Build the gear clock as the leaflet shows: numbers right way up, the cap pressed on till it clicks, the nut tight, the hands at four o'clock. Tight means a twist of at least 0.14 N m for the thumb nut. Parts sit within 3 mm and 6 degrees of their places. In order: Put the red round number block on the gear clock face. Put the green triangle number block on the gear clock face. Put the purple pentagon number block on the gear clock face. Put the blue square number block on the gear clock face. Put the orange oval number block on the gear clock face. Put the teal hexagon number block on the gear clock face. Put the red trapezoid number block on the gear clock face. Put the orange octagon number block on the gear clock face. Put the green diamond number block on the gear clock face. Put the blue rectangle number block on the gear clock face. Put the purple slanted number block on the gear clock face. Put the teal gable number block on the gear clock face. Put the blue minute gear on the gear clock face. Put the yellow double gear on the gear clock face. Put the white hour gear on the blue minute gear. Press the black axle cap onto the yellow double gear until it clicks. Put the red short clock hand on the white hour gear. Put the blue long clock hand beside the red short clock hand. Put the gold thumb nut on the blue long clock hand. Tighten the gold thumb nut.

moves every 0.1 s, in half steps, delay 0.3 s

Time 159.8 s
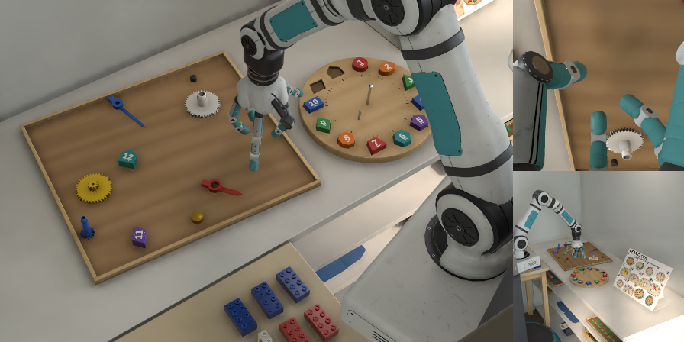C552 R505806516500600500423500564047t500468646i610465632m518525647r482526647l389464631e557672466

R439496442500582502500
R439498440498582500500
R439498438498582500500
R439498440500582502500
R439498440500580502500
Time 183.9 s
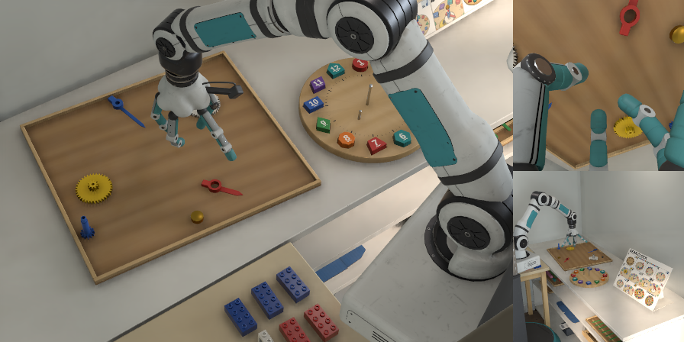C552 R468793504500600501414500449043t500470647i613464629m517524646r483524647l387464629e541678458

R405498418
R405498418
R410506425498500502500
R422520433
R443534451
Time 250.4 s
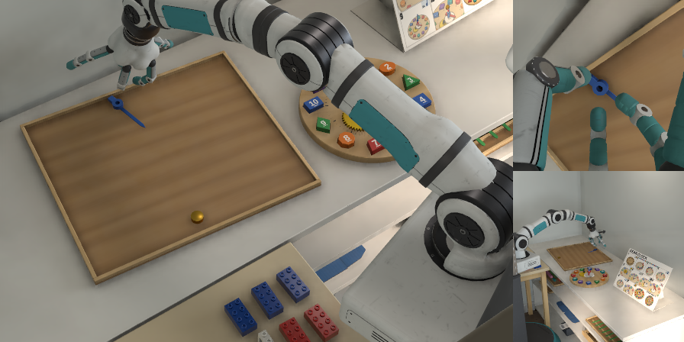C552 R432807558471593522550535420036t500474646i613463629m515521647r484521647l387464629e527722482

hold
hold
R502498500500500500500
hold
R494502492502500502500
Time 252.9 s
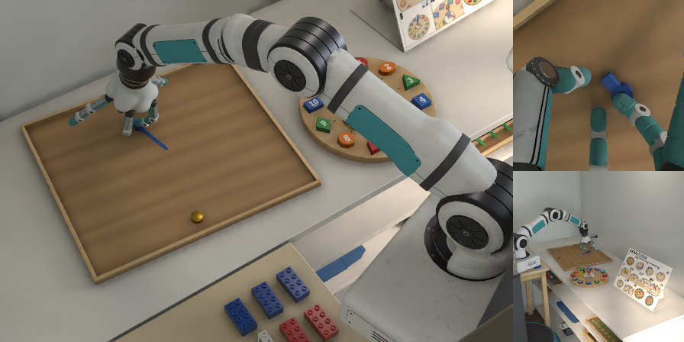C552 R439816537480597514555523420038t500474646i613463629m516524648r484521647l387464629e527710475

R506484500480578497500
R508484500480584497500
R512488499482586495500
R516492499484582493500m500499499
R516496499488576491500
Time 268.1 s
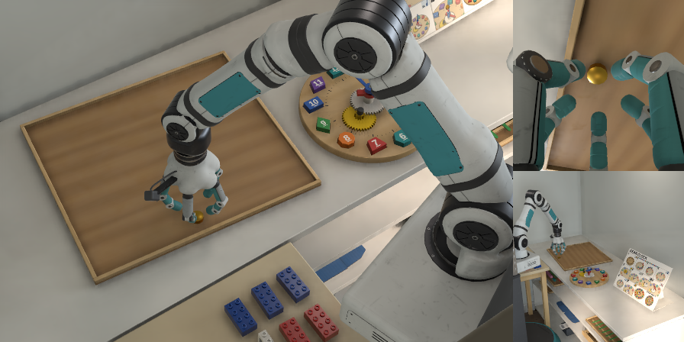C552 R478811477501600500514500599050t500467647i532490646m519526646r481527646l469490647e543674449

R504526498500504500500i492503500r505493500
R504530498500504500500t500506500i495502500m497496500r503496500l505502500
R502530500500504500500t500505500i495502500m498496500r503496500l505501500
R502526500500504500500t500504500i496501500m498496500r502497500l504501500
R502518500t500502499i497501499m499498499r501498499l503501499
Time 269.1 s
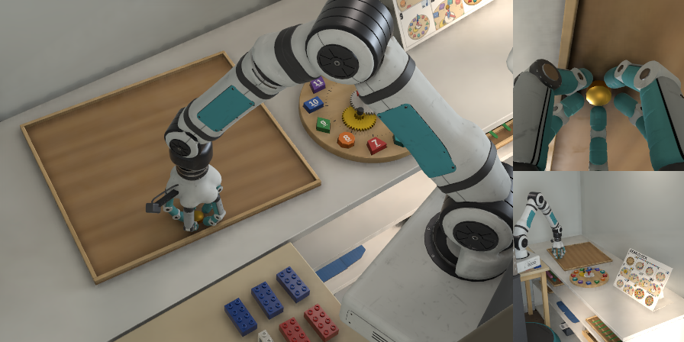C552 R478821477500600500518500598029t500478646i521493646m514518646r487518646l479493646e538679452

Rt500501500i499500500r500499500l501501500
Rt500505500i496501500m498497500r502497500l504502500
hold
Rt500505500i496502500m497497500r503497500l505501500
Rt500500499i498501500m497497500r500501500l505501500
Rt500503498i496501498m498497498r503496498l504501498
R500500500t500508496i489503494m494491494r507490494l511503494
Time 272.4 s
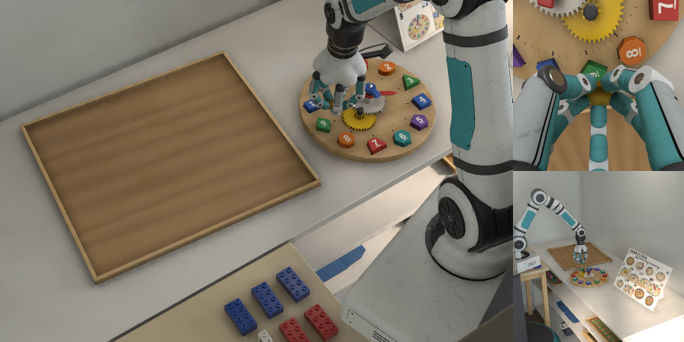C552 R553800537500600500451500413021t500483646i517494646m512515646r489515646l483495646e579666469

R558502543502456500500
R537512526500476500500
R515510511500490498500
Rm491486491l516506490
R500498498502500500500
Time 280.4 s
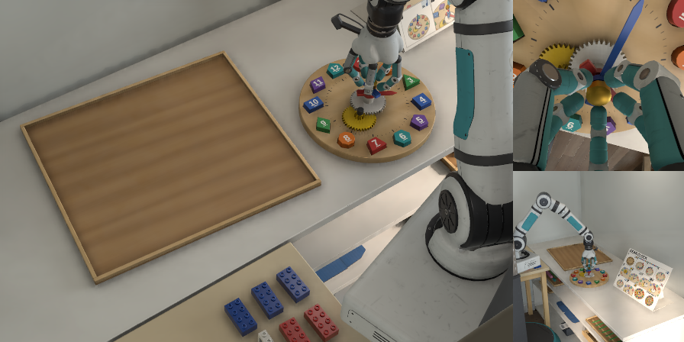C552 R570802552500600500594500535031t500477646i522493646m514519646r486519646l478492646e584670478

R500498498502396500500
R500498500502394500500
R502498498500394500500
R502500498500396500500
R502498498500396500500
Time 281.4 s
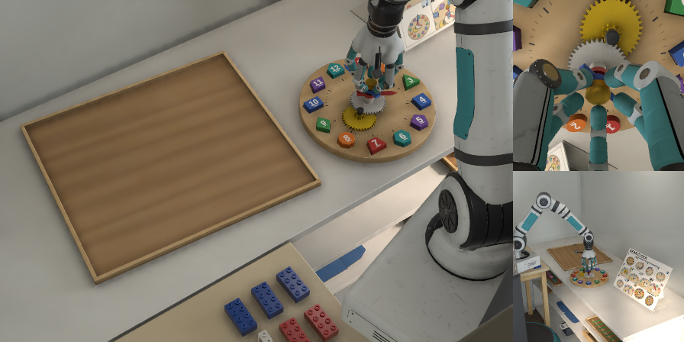C552 R569802552499600500429500571031t500477646i522493646m514519646r486519646l478492646e584671478

R500498498500396498500
R500498498500396500500
R502498498500396500500
R502498498500394500500
R500498498502394500500
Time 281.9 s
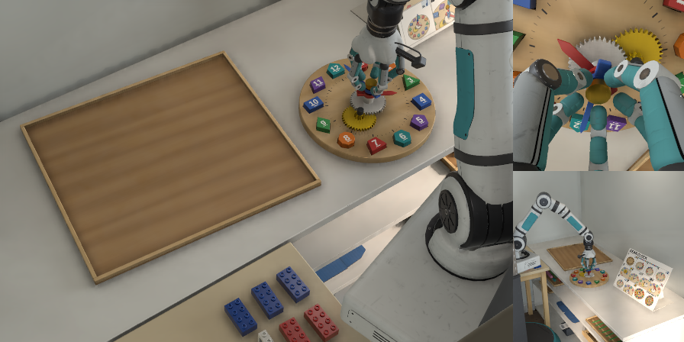C552 R570802552500600500401500488031t500477646i522493646m514519646r486519646l478492646e584670478

R500498498502396500500
R502500498500396500500
R502502500500396500500
R502502500500422500500
R500500498500466500500
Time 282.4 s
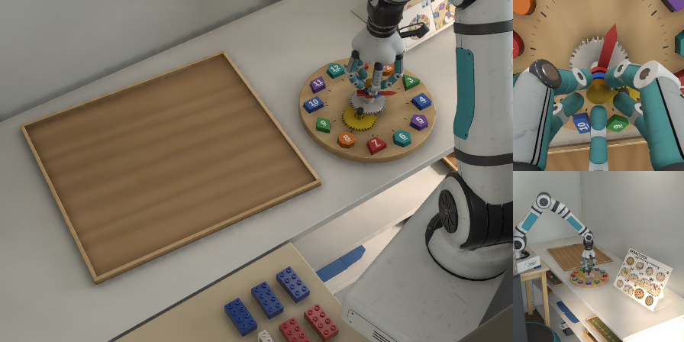C552 R570802552500600500466500406031t500477646i522493646m514519646r486519646l478492646e584670478

hold
hold
R502498498
Rt500503500i497501500m498498500r502497500l503501500
Rt500504500i496502500m497497500r503496500l504502500
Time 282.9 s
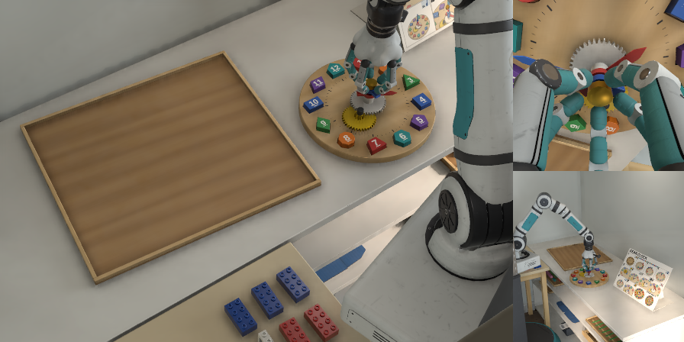C552 R569803552500600500500500400031t500477646i522493646m514519646r486519646l478492646e584671478

R502496498t500504500m497497500l505502500
Rt500504500i496502500m497496500r503496500l505502500
Rt500499500i499500500m497496500r500499500l505501500
R500498498t500502499i497501498m498497498r502497498l503501498
Rt500506497i492503495m495493495r506492495l508503495
Rt500510495i487504492m493490492r508489492l512504492
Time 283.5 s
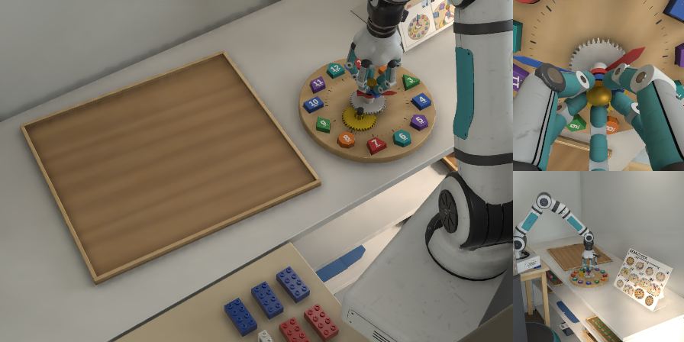C552 R570802552500600500500500400024t500480647i519494647m511516648r488516647l482494648e584671478

R500498500502526500500i487505493m492489493r508489493l513504493
R500498498500568500500
R502496498500596500500
R502496498500602500500
R500496498500602500500
R500498498500604502500
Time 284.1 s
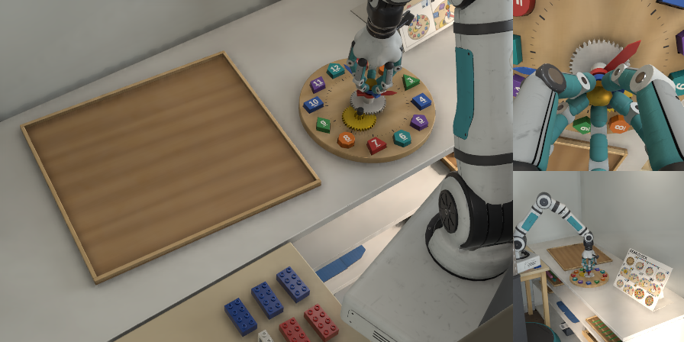C552 R570803552500600500467500406021t500482646i518494646m511515646r490515646l483495646e584671478

R500498498500604502500
R500496498500602500500
R500498498498602500500
R500498498500604500500
R500498498500604500500
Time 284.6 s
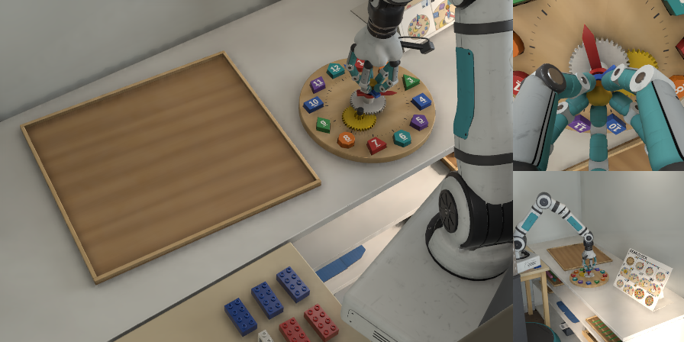C552 R570803552499600501403499476021t500482646i518494646m511515646r489515646l483494646e584671478

R500498498500602502500
R500498498500602502500
R500498498500604500500
R498498498500604500500
R498498500500602502500
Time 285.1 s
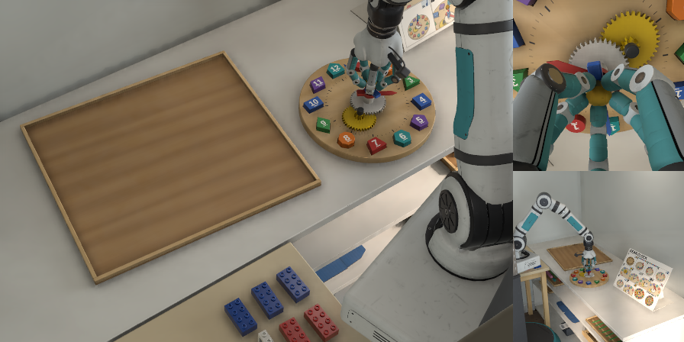C552 R570803552499600500426499567021t500482646i518494646m511515646r489515646l483494646e584671478

R500498500500602502500
R500498500500604500500
R500498500500604500500
R500498500500602502500
R500498500500602502500
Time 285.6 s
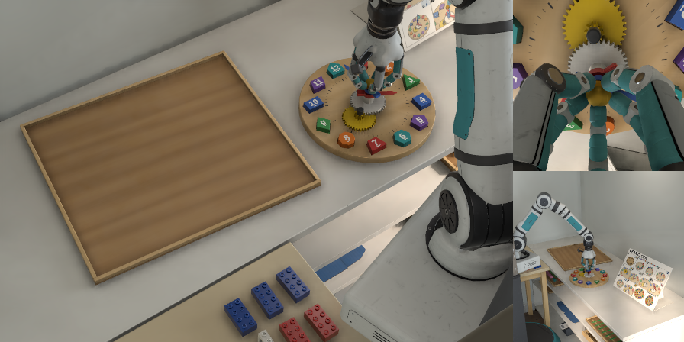C552 R570803552500600500524500597021t500482646i518494646m511515646r489515646l483494646e584671478

R500498500500604500500
R500498500500604500500
R500498500502602500500
R500498500502602500500i488504494m492490493l514503492
R500498500500602500500
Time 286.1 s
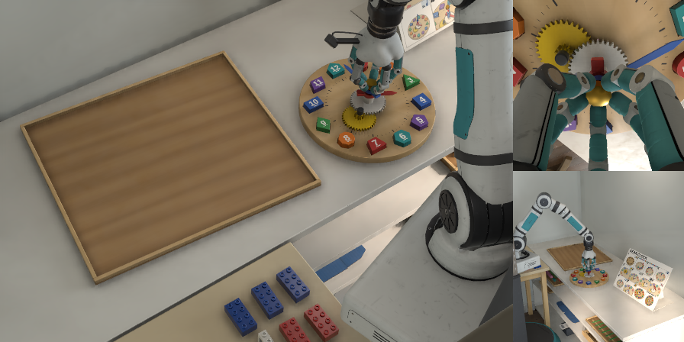C552 R570803552500600500594500533021t500482646i518494646m511515646r489515646l483494646e584671478

R500498500500604500500
R500498500500604500500
R500498500500602500500
R500498500500602500500
R500498500502576500500
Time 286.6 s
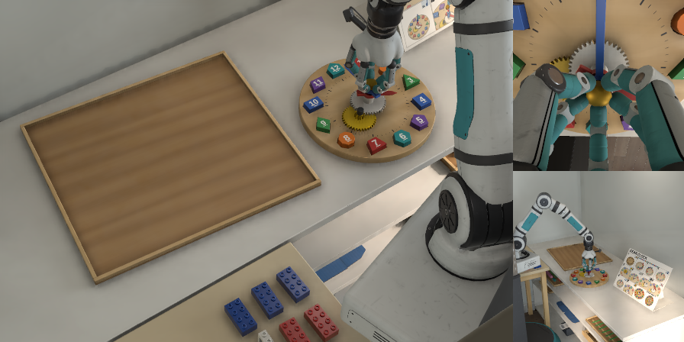C552 R570803552500600500586500448021t500482646i518494646m511516646r489515646l483494646e584671478

R502498500502534500500
hold
hold
Rt500506497i491503495m495492495r506492495l509503495
Rt500502499i497501499m498498499r502498499l503501499
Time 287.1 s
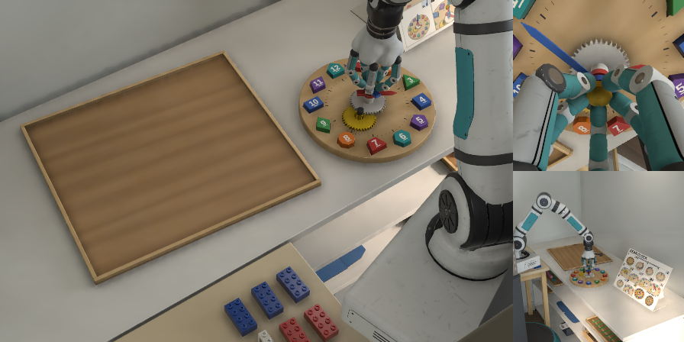C552 R570803552500600501538501407022t500482646i518494646m511516646r489515646l483494646e584671478

R500496498t500499500i501500500m500501500r500501500l499500500
hold
Rt500499500m500500499r500500499
Rt500499500i501499500m500500499r499500500l499499500
Rt500498500i502499500m501501500r499501500l498499500
Rm501501500r499501500
hold
Rt500499500r499501500l498499500
R502498498500490500500t500499500m501500500r499501500
R502496498500452500500t500499500r499501500
R502496500500414500500l499500500
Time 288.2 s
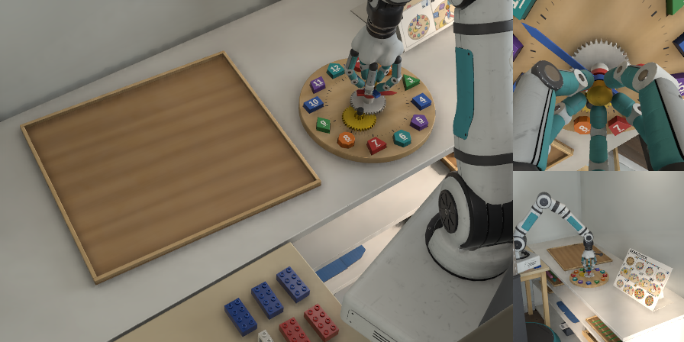C552 R569803552500600501538501408028t500478646i521493647m513519646r487518647l480493646e584671478

R502496500500398500500t500499500i501500500
R500498498500396500500
R500498498500394500500
R502498498500394500500
R502498498500396500500
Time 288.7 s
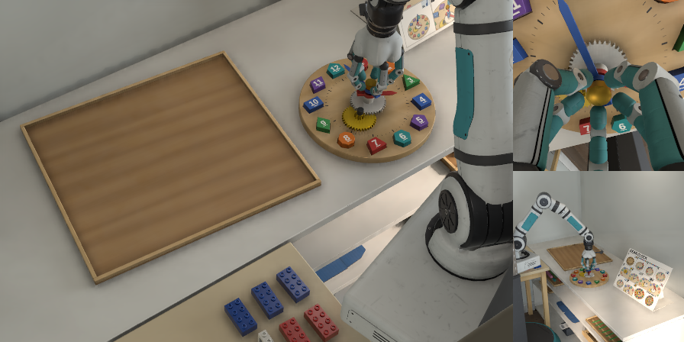C552 R570802552500600500586500449030t500477646i522493647m513518646r486519647l478493646e584670478

R500498498500396500500
R500498498502396500500
R502498498502396502500
R502498498500394500500
R502498498500394500500
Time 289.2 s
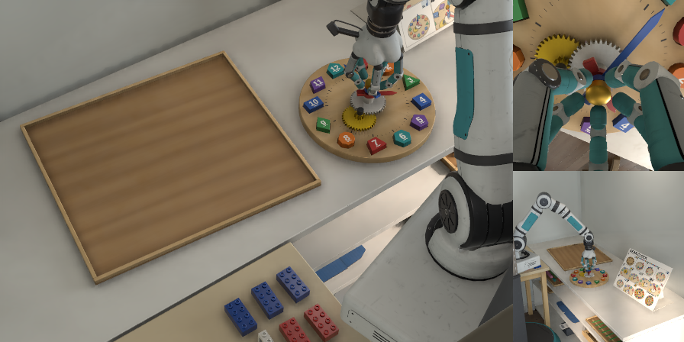C552 R569802552500600500589500546030t500477646i522493647m513518646r486519647l478493646e584670478

R500498498500396500500
R500498498500396500500
R500498500500394500500
R502498500502394500500
R502498498502396500500
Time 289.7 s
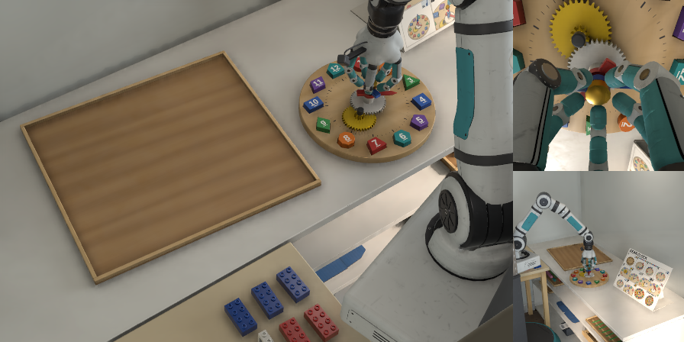C552 R570802552499600500509500600030t500477646i522493647m513518646r486519647l478493646e584670478

R502498498500396498500
R500498498500396498500
R500498498500396500500
R500498498500396500500
R502498498502394500500
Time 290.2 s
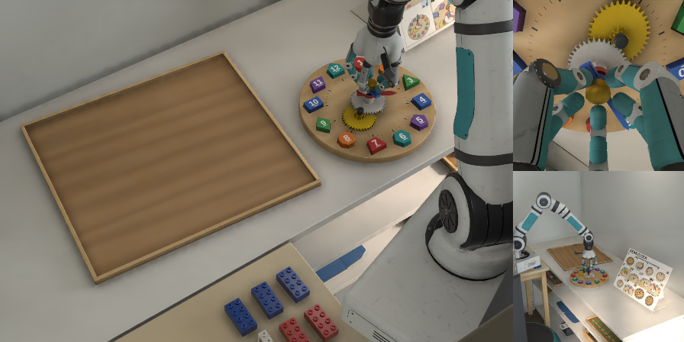C552 R570802552500600500421500561030t500477646i522493647m513518646r486519647l478493646e584671478

R502498498502394500500
R502498498500396500500
R500498498500396500500
R500498498500396500500
R500498498502396500500
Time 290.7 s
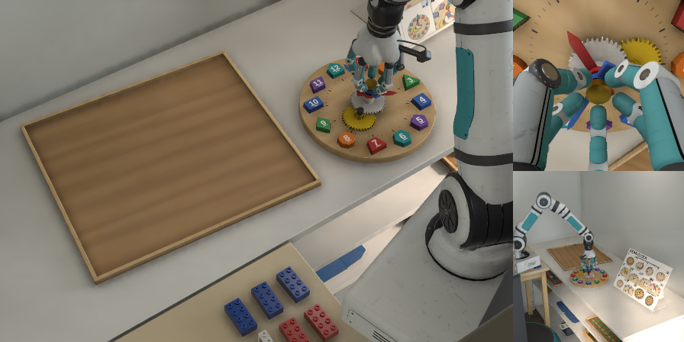C552 R570802552500600500410500457030t500477646i522493647m513518646r486519647l478493646e584670478

R502500500502394500500
R502502498500396500500
R502502498500428500500
R500500498500470500500
hold
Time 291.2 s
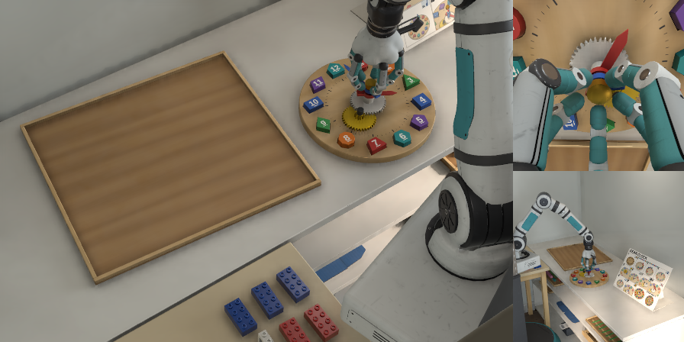C552 R570802552500600500478500403030t500477646i522493647m513518646r486519647l478493646e584671478

hold
Ri499500500r501499500
Rt500503500i496501500m498497500r503497500l504501500
Rt500504500i495501500m497497500r503496500
R502496498i495501500m497496500r503496500l505502500
Rt500504501i499500500m499500500r503495500l505502500
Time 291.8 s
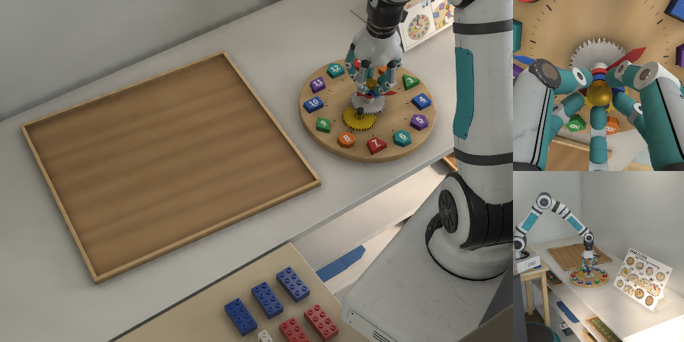C552 R569803552500600500500500400029t500477646i521493647m513518646r487518647l479493647e584671478

Rt500499501m501500500r500499500l503501500
Rt500503498i493502496m497495497r504495496l505502497
Rt500506496i488504494m493490494r507491493l509503494
hold
R502498500502530500500r506492495
R502498500500574500500
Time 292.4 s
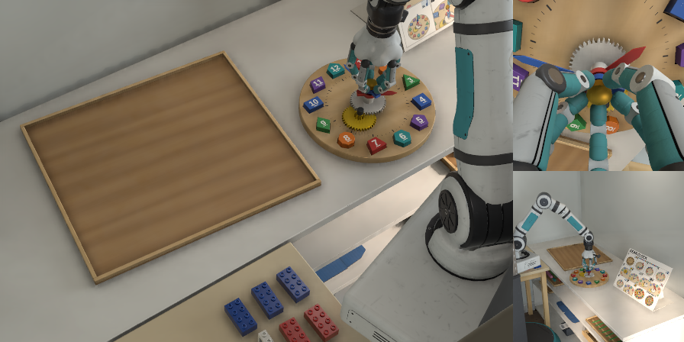C552 R570803552500600500500500400023t500481646i519494647m512516647r489515647l483494647e584671478

R500496500500598500500t500506497r507491495l510502495
R500498500500602500500t500507496i488505493m493490494r508490493l511502494
R502498498500602500500t500508496i486505493m492489494r508489493l512503494
R502498498500604500500i486505492m491489493l512503493
R502498498500604500500r508489493
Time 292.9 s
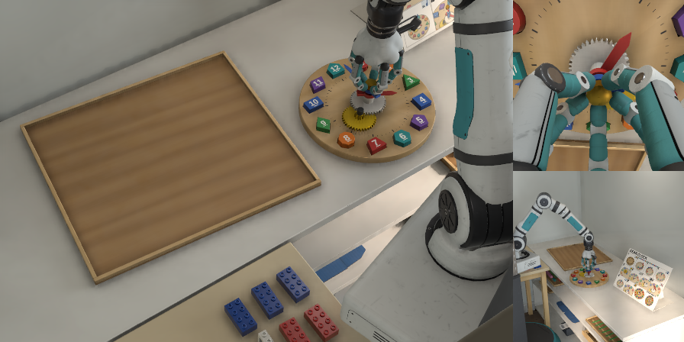C552 R570803552500600500447500415021t500481646i518494647m511515646r490515647l483495646e584671478

R500498498500602502500m492489493
R500498498500602502500
R500496498500602500500
R500498498500602500500
R500498498500604500500
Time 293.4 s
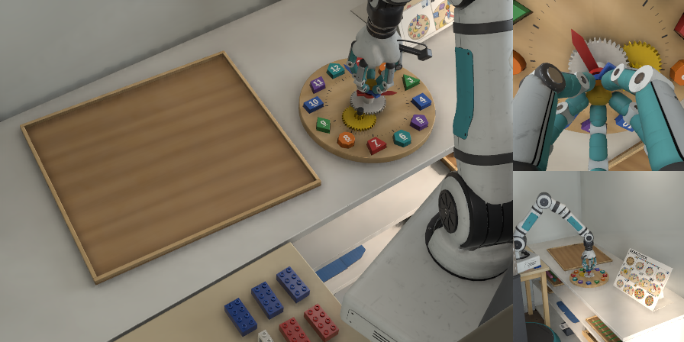C552 R570803552499600500400499497021t500481646i518494646m511515646r489514646l483494646e584671478

R500496498500604500500
R500498498500602500500
R500498498500602502500
R500498498500604502500
R500498498500604500500
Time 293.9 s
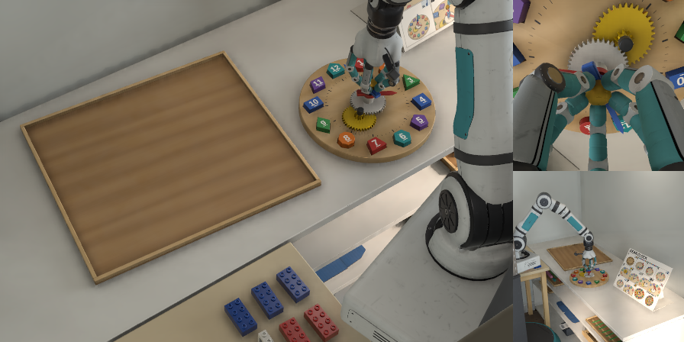C552 R570803552500600500450500587021t500481646i518494646m511515646r489514646l483494646e584671478

R500498498500602500500
R500498498500602502500
R498498498500604502500t500509495i487505493m493490494r510490493l513503493
R498498500500604500500
R498498500500602500500
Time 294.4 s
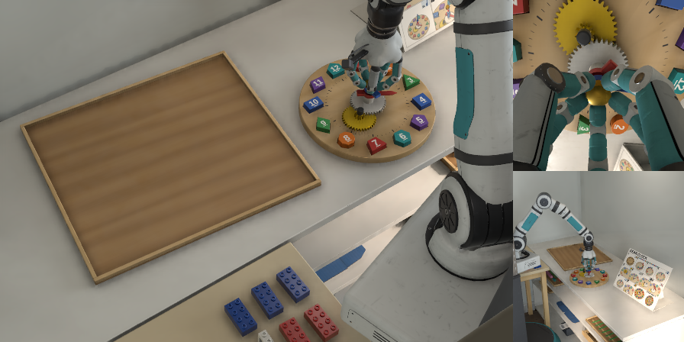C552 R570803552499600500544500590021t500481646i518494646m511515646r489514646l483494646e584671478

R500498500500602500500
R500498500500602502500
R500498500500604502500
R500498500500604500500
R500498500500602500500
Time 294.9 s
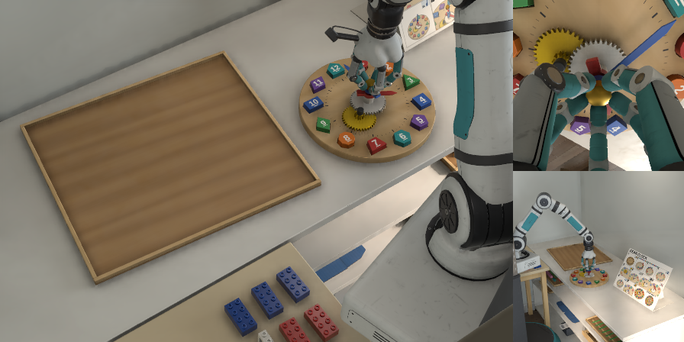C552 R570803552500600500599500513021t500481646i518494646m510515646r490515647l483494646e584671478

R500498500500602500500
R500498500500604500500
R500498500500602500500
R500498500502572500500i487504493m493488493r509489492
R500498500502530500500
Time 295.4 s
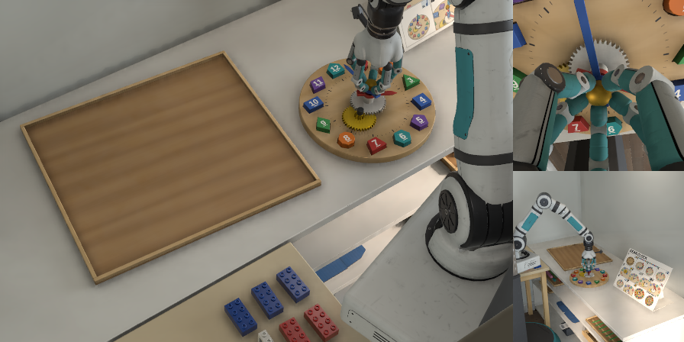C552 R570803552500600500573500431021t500481646i518494646m511515646r490515647l483494646e584671479

hold
hold
Rt500506497i491503496m495493496r505492496l508502496
R502496500t500501499i498501499m499498499r501498499l502501499
Rt500499500i501500500m500501500r500501500l499500500
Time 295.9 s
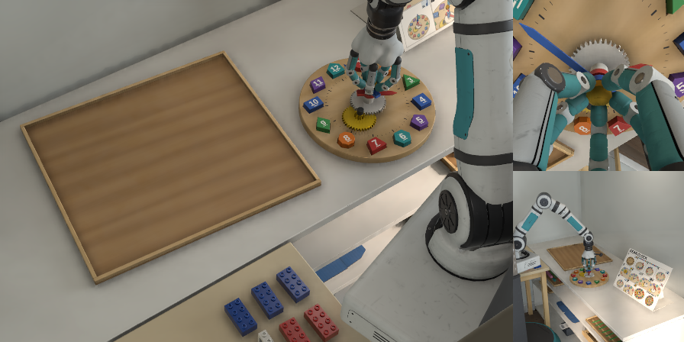C552 R570803552500600500538500407024t500480646i520494647m512517647r489516647l481494646e584671478

hold
Rt500499500m500500499r500500499l500499500
Ri501499500m501500500r500500499l499499500
Rt500498500i502499500m502501500r499501500l498499500
Rr499501500
R500498498t500499500
hold
R500498498500486500500i501500500m500501500r499502500l499500500
R502496498500446500500t500499501
R502496498500412500500l499500500
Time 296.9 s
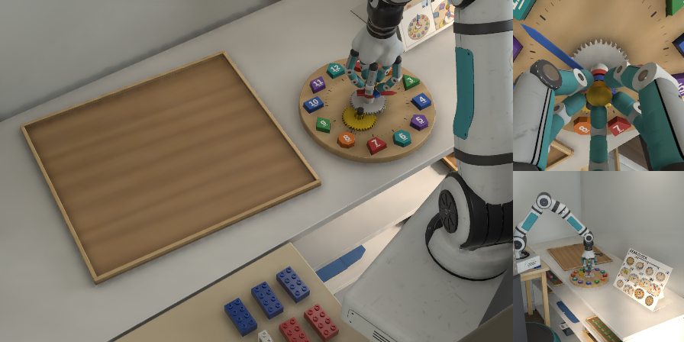C552 R570803552500600501538501407028t500478646i522493647m514518647r487518647l479493646e584671478

R502496498500398500500t500499500l499500500
R500498498500396500500t500499500
R500498498500394500500
R500498498500394500500
R502498500502396500500
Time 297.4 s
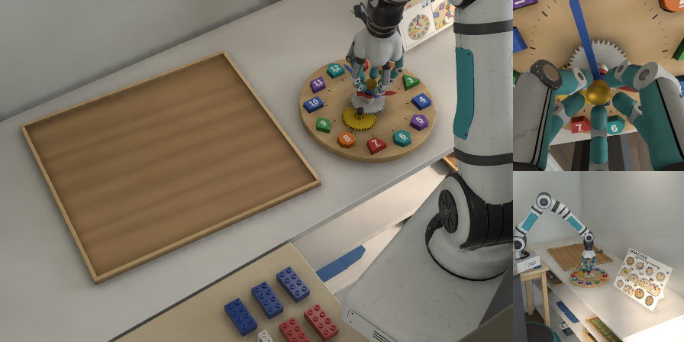C552 R570802552500600500592500460031t500477646i522493647m513519647r486519647l478493646e584671478

R502498500502396500500
R502498498500396500500
R500498498500396500500
R500498498500394500500
R502498498500394500500
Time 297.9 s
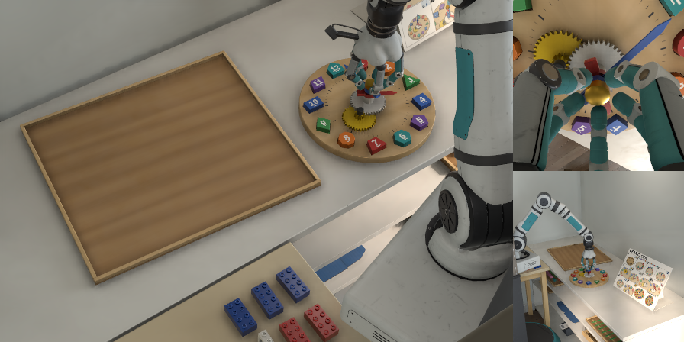C552 R570802552500600501583500556031t500476647i522493647m513519647r486519647l478493646e584670478

R502498498500396500500
R502498498500396500500
R500498498500396500500
R500498498500396500500
R500498498502394500500
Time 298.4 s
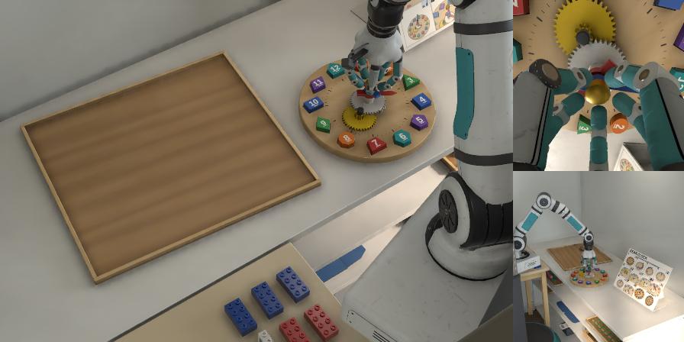C552 R570802552499600500497500600031t500476647i522493647m513519647r486519647l478493646e584671478

R502498498502394500500
R502498498500396500500
R502498498500396498500
R500498500502394500500
R500498498502394500500
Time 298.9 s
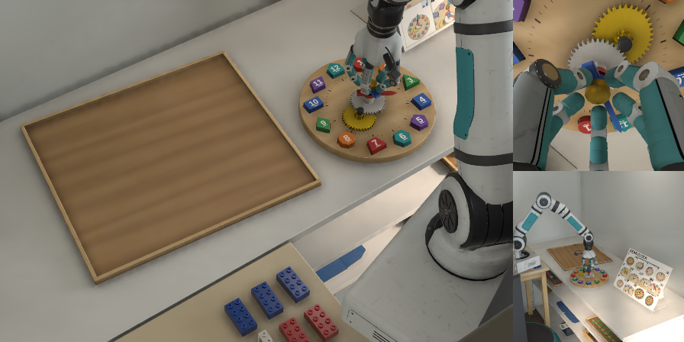C552 R570802552499600500414499552031t500476647i522493647m513519647r486519647l478493646e585671478

R502498498500396500500
R500498498500396500500
R500498498502396500500
R502498498502396500500
R502498498500394500500
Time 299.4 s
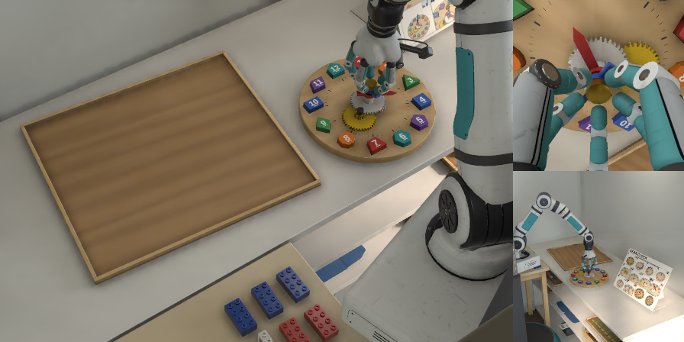C552 R570802552499600500411499455031t500476647i522493647m513519647r486519647l478493646e584671478

R502500498500394500500
R500502498502398500500
R500502498502432500500
R502500498500474500500
hold
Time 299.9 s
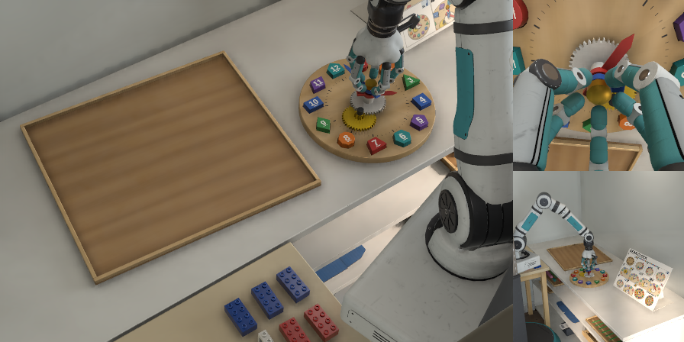C552 R569803552499600500495500400031t500476647i522493647m513519647r486519647l478493646e584671478

hold
Rt500501500i498500500m499499500r501499500l501500500
Rt500504500i495501500m497496500r503496500l504501500
R500496498t500505500r503495500
Rt500505500i494502500m497495500r503495500l505501500
Rt500505500i499501499m500499499r503495499l505502500
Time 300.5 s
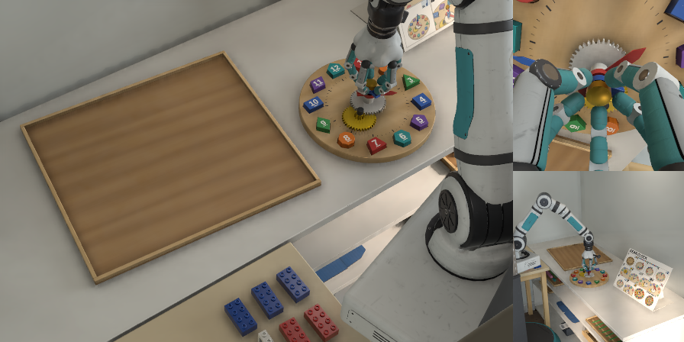C552 R570803552499600500500500400028t500478647i521493647m513518647r487518647l479493647e584671478

Rt500501499i497501498m498497498r502498498l501501499
Rt500505497i491503495m495493495r505493495l506502496
Rt500508496i487504494m492489494r507490494l509503495
R500498500500502500500i488504494l509503495
R500498500500534500500m493491495r506491495
R500498498500576500500t500507496m493490494r507491494l509503495
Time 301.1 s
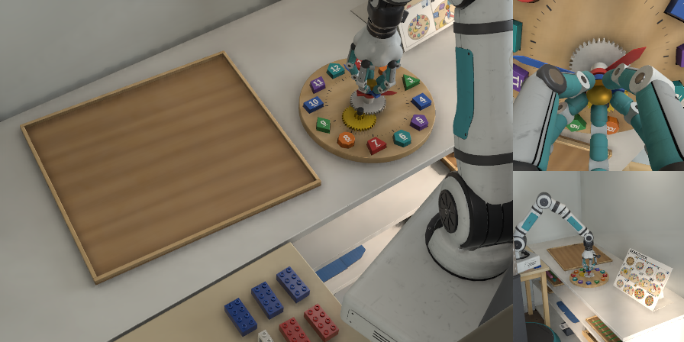C552 R570803552499600500500500400022t500481647i518494647m511516647r489515647l482494646e584671478

R500498498500598500500t500508495i487505493m492489493r507489493l511503494
R500498498500604500500t500509495i486506493m491488493r508488493l512503494
R500498498500604500500i485506492m490488492r508488492
R500498498500602500500
R500498498500602500500t500510495l512503493
